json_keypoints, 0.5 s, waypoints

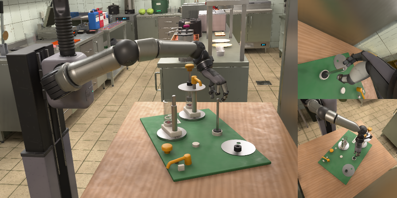R 644 -22 164, 0 0 -100, 76 -65 0, 34, tips 13 15 105, 20 62 105, 5 62 105, -8 34 56. Base. Camera 598 -1201 583, -17 93 -34, 98 17 -5
{"arm": {"points": [644.0, -22.0, 283.9, 623.4, -3.9, 164.0, 664.5, -39.2, 163.8], "thumb": [12.7, 15.5, 104.6], "index": [19.5, 62.1, 105.1], "middle": [5.1, 62.3, 105.0], "ring": [-8.3, 33.8, 55.7]}, "base": [0.0, 0.0, 0.000]}

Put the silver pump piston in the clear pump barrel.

{"arm": {"points": [644.5, -22.6, 226.5, 630.4, -9.8, 106.6, 658.5, -33.9, 106.4], "thumb": [12.7, 24.8, 104.6], "index": [19.5, 54.3, 105.1], "middle": [5.1, 52.6, 105.1], "ring": [-8.3, 33.8, 56.0]}}
